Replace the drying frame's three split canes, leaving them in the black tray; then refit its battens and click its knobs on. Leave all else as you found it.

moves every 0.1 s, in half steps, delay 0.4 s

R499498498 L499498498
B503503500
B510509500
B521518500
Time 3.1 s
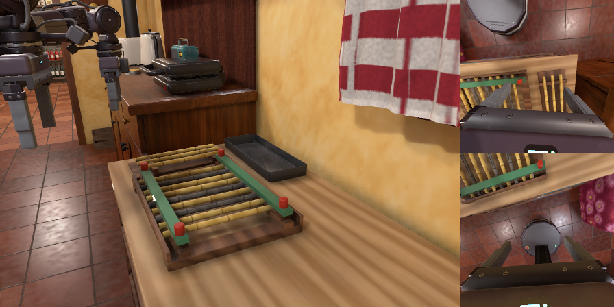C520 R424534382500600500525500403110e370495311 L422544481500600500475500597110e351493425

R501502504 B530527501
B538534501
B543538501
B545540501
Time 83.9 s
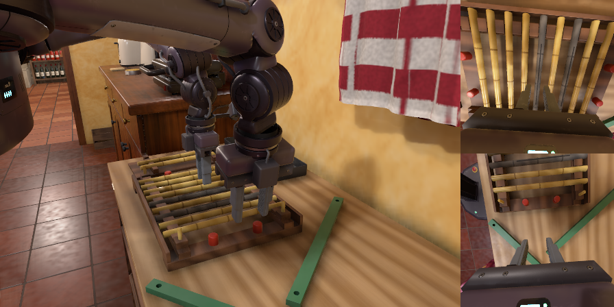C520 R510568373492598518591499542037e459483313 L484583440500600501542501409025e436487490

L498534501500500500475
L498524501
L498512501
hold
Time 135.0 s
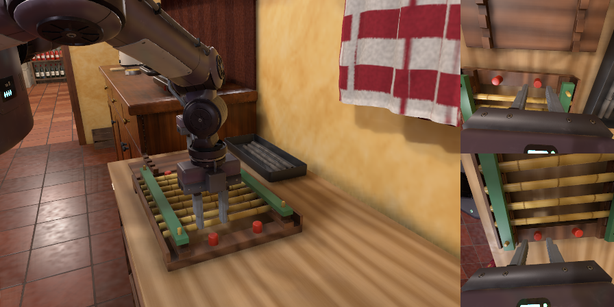C520 R492585394500600500591500542037e467483332 L476585486500600500591500542036e416486518

R498526501 L498526501
R497514499e503504507 L497514499
hold
L497500499
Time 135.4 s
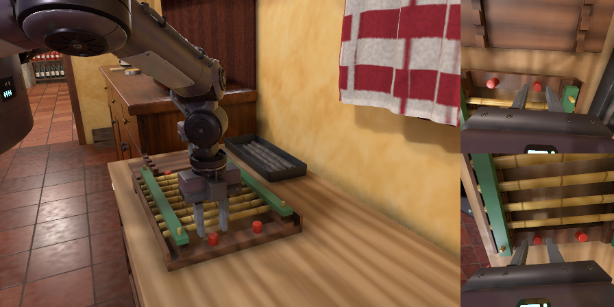C520 R492591395500600500591500542037e468486333 L477591486500600501591500543036e418489516

hold
hold
hold
hold
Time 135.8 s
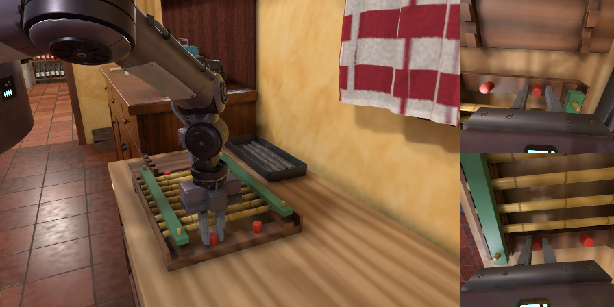C520 R492595395500600500591500542020e469488334 L477595486500600501591500542028e418491516

R497480499 L498480501
R495458498 L503458501
R482434492 L512434504
R467422487 L525422510e504462488
R450432481 L545430517e520468473
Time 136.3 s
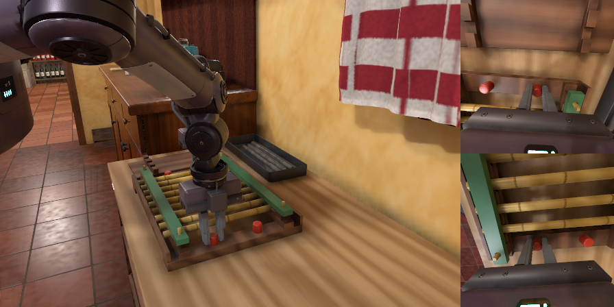C520 R492594395500600500591500542019e469488334 L477595486500600501591500542019e418491516

R437454475 L557452521e535482461
R447480477 L552478519
R462498484 L535498514
R478506493 L516508509
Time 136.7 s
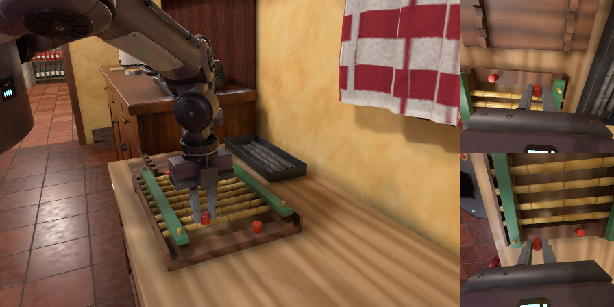C520 R487580393501600501591499542019e466482329 L481580488500600501591500542019e417485516

R490508497 L503508503
L498504501
R497502499
hold
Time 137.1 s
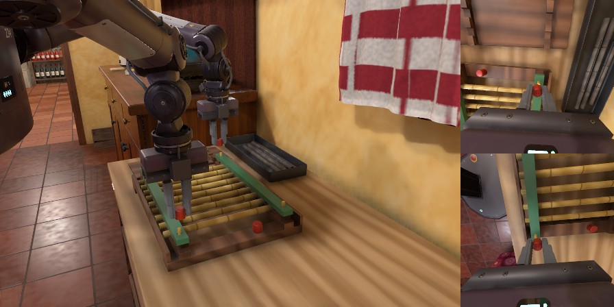C520 R477576389500600501591500542019e462479321 L492577492500600501591500542019e423483510

hold
hold
R500510500500502500500 L500512500
R500522500e508506514 L501522502
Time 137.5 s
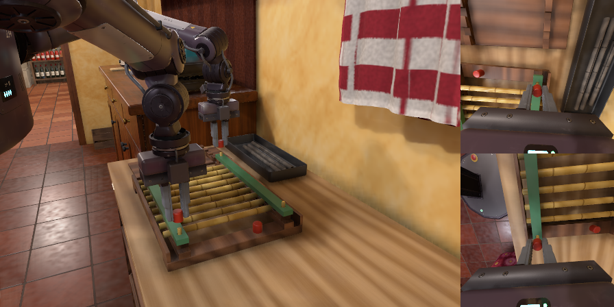C520 R476577388500600500591500542019e463480321 L492578492500600501591500542019e423484509

R498526501 L500524500
R498522501 L499520498
R497520499 L497518499
R499518498 L498522501
R500516500 L499520503
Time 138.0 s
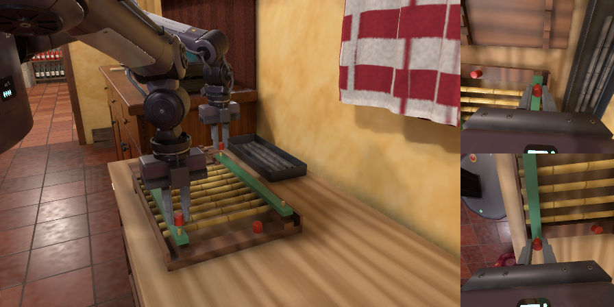C520 R477580388500600500591500542019e463481322 L492580492500600501591500542019e424485509

R498514501 L498514501
hold
hold
R499502498 L499504503
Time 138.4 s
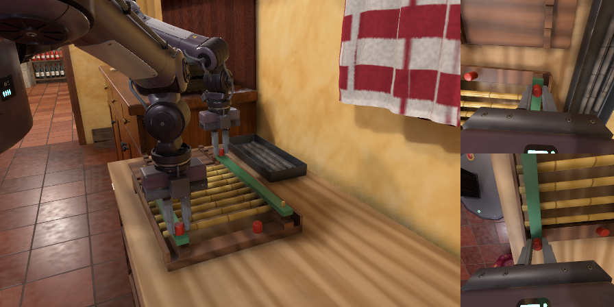C520 R476585389500600501591500542019e464483323 L492585492500600501591500542019e425487509

R497494499 L499494503
R497492499 L499492503
R497492499
hold
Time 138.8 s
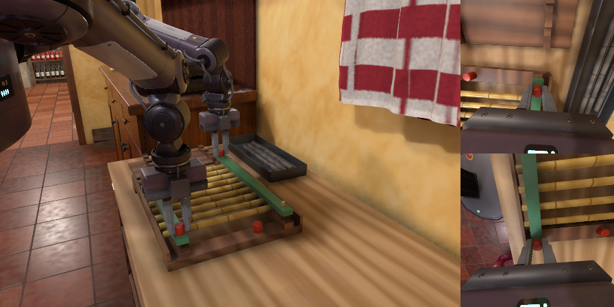C520 R476585389500600500591499542019e464483323 L492585492500600501591499542019e425488508

hold
hold
hold
R499498498500500500517 L498498501502500499517
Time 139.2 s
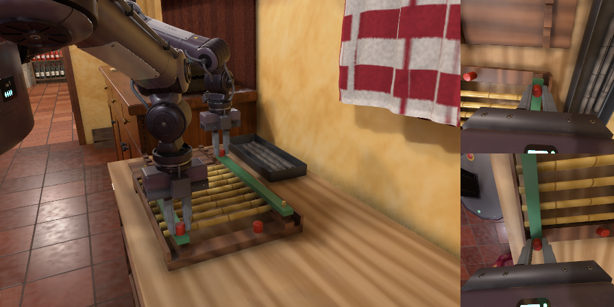C520 R477584389500600501591500542019e464483323 L492585492500600501591500542019e425487509

R499500498 L498500501
R497500499 L498500501
hold
hold
hold
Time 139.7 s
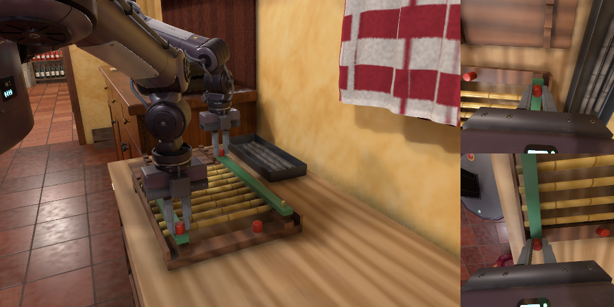C520 R477584389500600501591500542019e464483323 L492585492500600501591500542019e425487509

hold
hold
R497482499 L497480499
R500460500 L496460500
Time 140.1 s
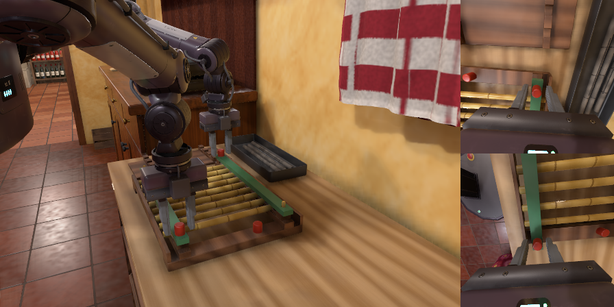C520 R476584389500600501591500542036e464483323 L492585492500600501591500542036e425487509

R510438505 L485438495
R524430512e494464513 L469430486
R551448521 L444448476e466468524
R576474531 L419476467
R589492537 L411492463
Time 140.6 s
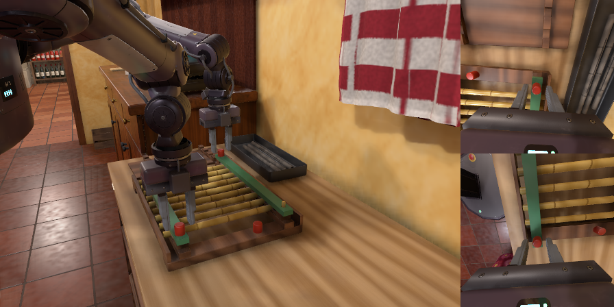C520 R477580389500600501591500542036e463481322 L492581492500600501591500542036e424485509

R590500539 L410500461498500501500e459486528
R586510536499500498500 L410508459e464484522
R581520533 L410518461e471500520
R565542525 L428540469e487520516
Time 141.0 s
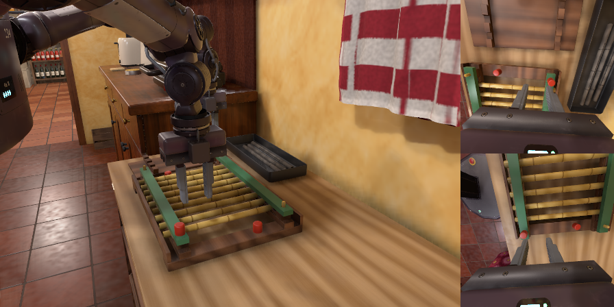C520 R488569393500600501591500542036e464476327 L480570487500600501591499542036e416479515

R545558517 L451556478e503528507
R525556510 L472554487e508532505
R510542503 L486540492e508526503
R499524498 L494524496e508516499
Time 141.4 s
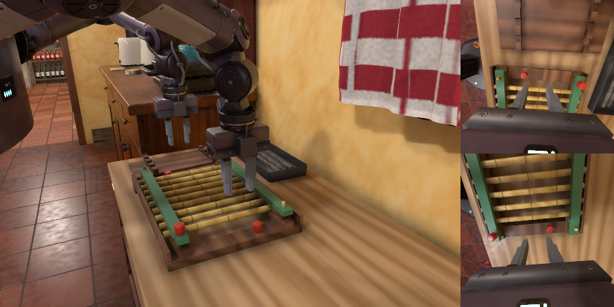C520 R507572402500600500591500542036e468478343 L461572479500600501591499542036e407477522

R497512497 L497512499
hold
hold
hold
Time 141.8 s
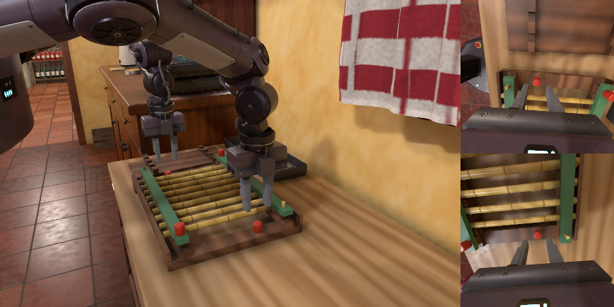C520 R514583405500600500591500542036e471485350 L454583476500600501591500542036e407483523

R499518498498498501500 L501516497
R499536498 L500532496
R499542498 L499540498
R500538500502500499464 L500536500499500498464
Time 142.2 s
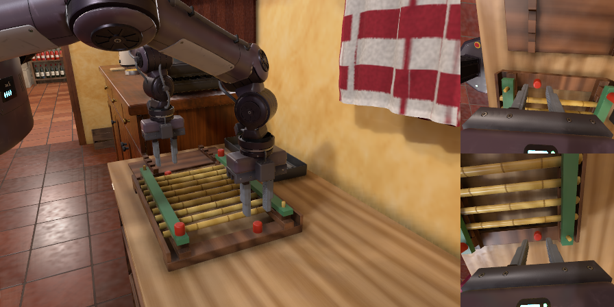C520 R514585405500600500591500542036e471486350 L454585476500600501591500542036e408484523

R497528499 L497526499
R497514499 L497514499500500500500
R497504499
hold
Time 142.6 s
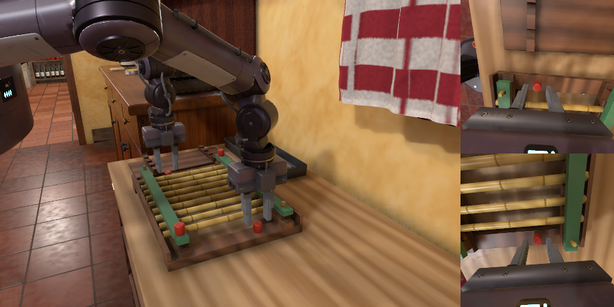C520 R515591405500600499591501542036e471490352 L454591475500600501591500542036e410487522

hold
hold
hold
hold
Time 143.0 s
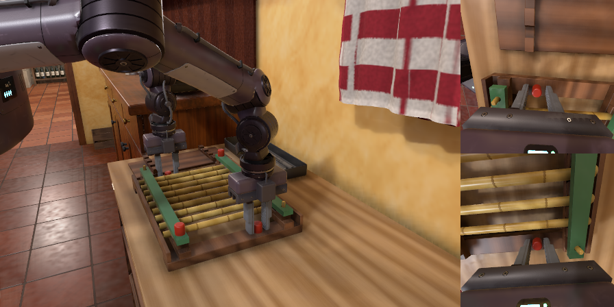C520 R515596405500600500591500542020e472492353 L454595475500600500591500542028e410490522

R499480498 L497480497
R502458499 L494460496
R511434507e496466517 L484436491
R522422513 L469422486
R543430524 L451432478e477468507
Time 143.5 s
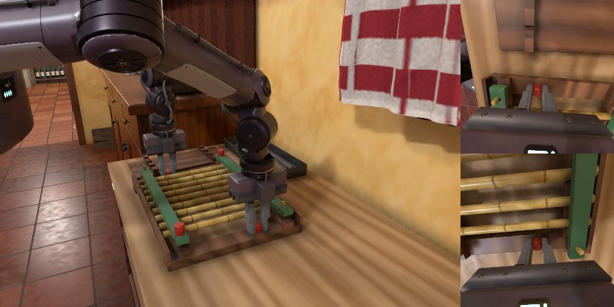C520 R514595405500600500591500542019e472492353 L454595475500600500591500542019e410490522

R556452528 L440456471e482476505
R550478526 L448482475
R535498519 L463498482
R515508507 L481506488
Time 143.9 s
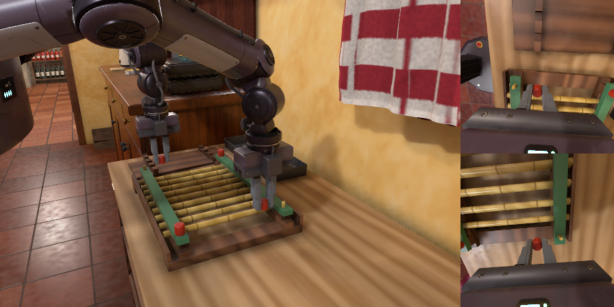C520 R519581407500600500591500542019e471485354 L450581473501600500591499542019e406484524

R504506500 L492508495
R499504496 L497506497
hold
hold
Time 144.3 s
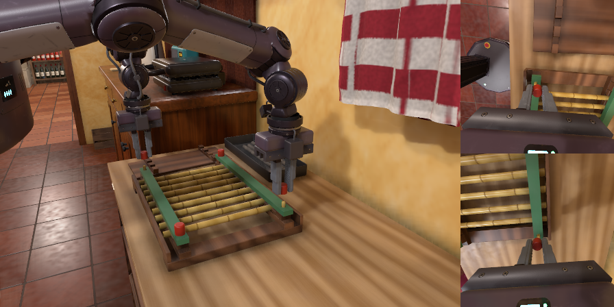C520 R529577413500600500591500543019e469487369 L440577468500600500591500542019e403481525

hold
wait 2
R494500496
hold
hold
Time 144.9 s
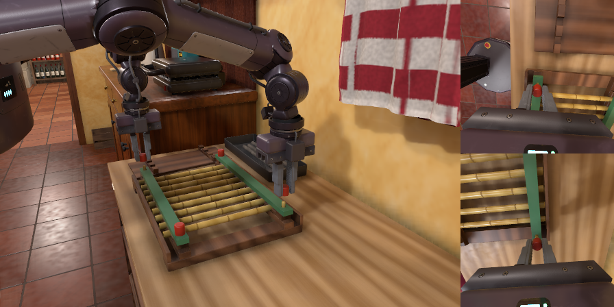C520 R529578413500600500591500542019e469488370 L440579468500600500591500542019e403482525

hold
R498510494499502498500 L499510496
R498522494 L500522496
R496524495 L501524497
R497520497 L499520498
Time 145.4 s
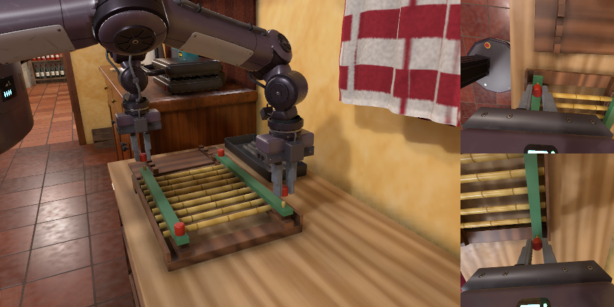C520 R529578412500600500591500543019e469488369 L440579468500600500591500542019e403482525

R497520497 L497516499
R496522495 L497518499
R496518495 L499514498
R496512495 L499512498
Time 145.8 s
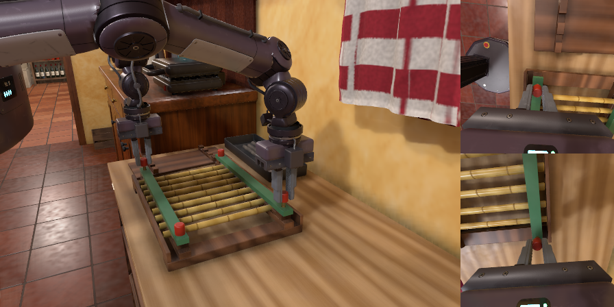C520 R529582412501600500591500542019e469490369 L440582468500600500591500542019e405484525

R496512495 L497514499
hold
hold
R496502495 L497502499
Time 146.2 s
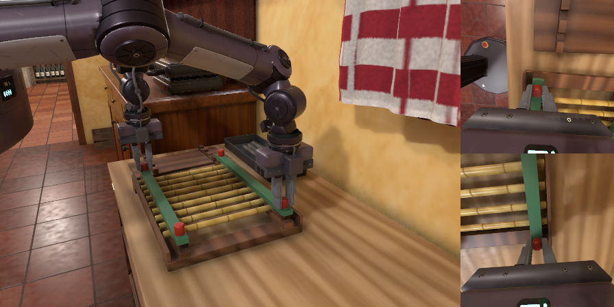C520 R529585412501600500591499542019e470492370 L440585468500600500591500542019e405486525

R496494495 L497494499
R496490495 L497492499
hold
hold
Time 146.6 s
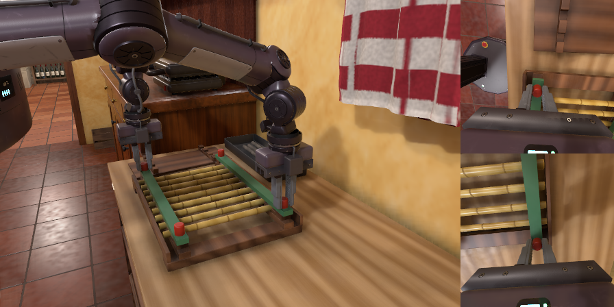C520 R529585412501600500591499542019e469493370 L440585468501600500591499542019e406486525

hold
L497494499
hold
R499496496
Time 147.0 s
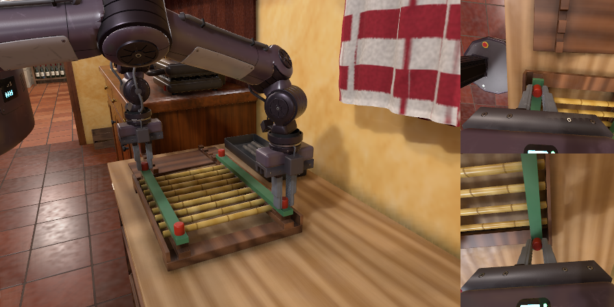C520 R529585412500600500591500542019e470492369 L440585468500600500591500542019e405486525

R499496496500500500517 L497496499500500500517
R497498497 L497500499
R497500497 L497502499
R497500497
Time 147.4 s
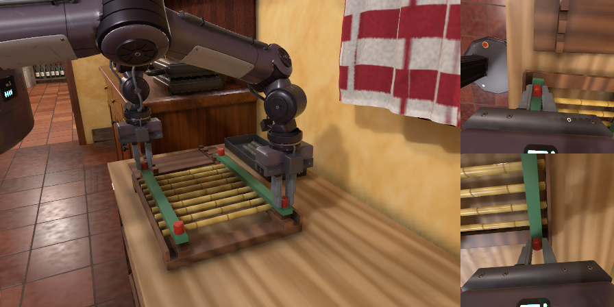C520 R529585412500600500591500542019e470491369 L440585468500600500591500542019e405486525

hold
hold
hold
hold
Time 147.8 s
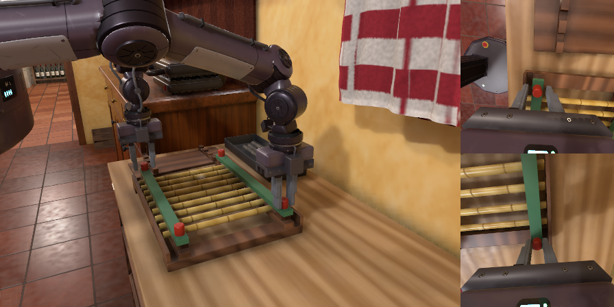C520 R529585412500600500591500542029e469492370 L440585468500600500591500542036e405486525

hold
R495478498 L497478499
R495454498502500499524 L497454497502500499524e493474498
R493426494 L496428495e488460496
R490410491 L492410495e476440494
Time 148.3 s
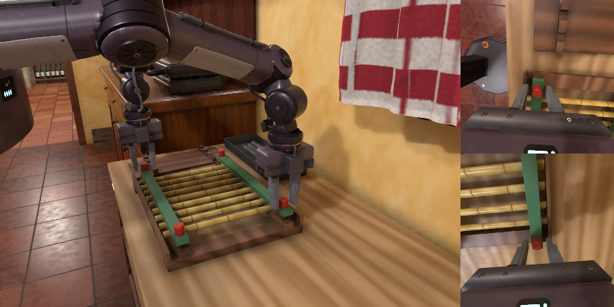C520 R529585412500600500591500542036e469492370 L440585468500600500591500542036e405486525

R484404491 L486404492e471436492
R477410490 L479412491e467438491
R474434488 L477436490e473454491
R476462488 L477462490
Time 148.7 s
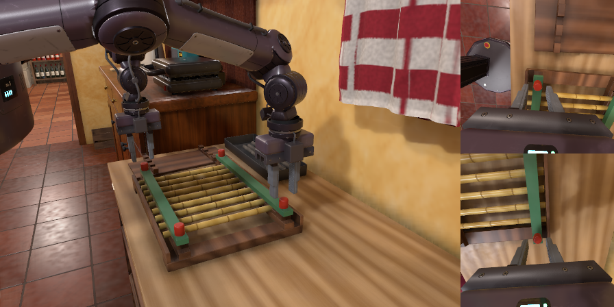C520 R529576412501600500591499542036e469486367 L440576468501600501591499542036e403481525

R481484490 L481482490
R486494492 L488492492
L494498496
hold
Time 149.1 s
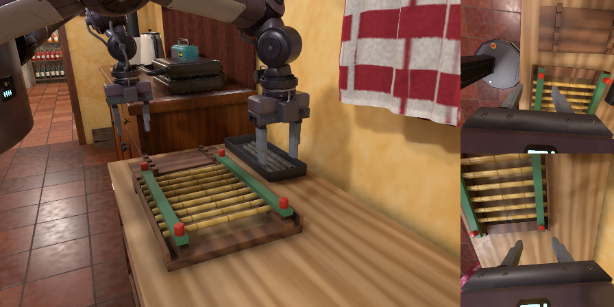C520 R525557410501600500591499542060e467475362 L436558466501600501591499542060e395468524

hold
hold
hold
hold
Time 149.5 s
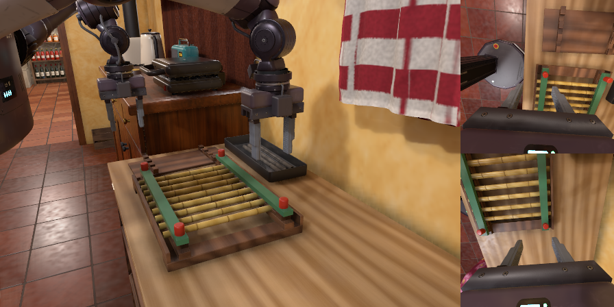C520 R522555409501600500591499542060e467473358 L433555464500600501591499542060e394467524

hold
hold
hold
hold
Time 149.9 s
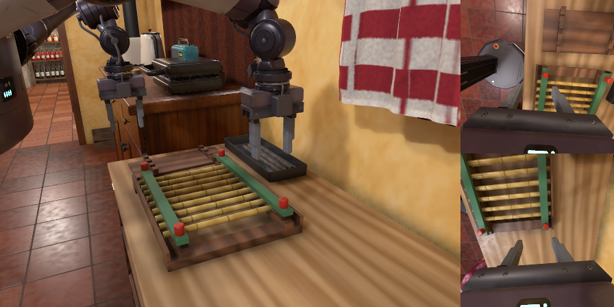C520 R522555409501600500591499542060e467473358 L433555465500600501591499542060e394467524

hold
hold
hold
hold
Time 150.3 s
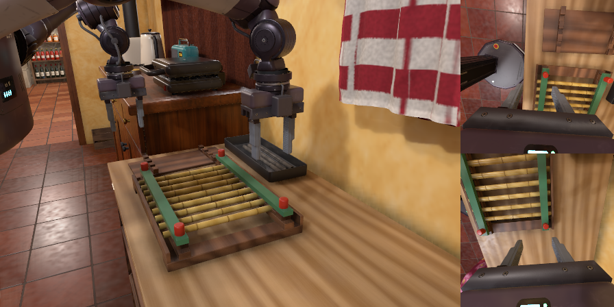C520 R522555409501600500591499542060e467473358 L433555465500600501591499542060e394467524

done
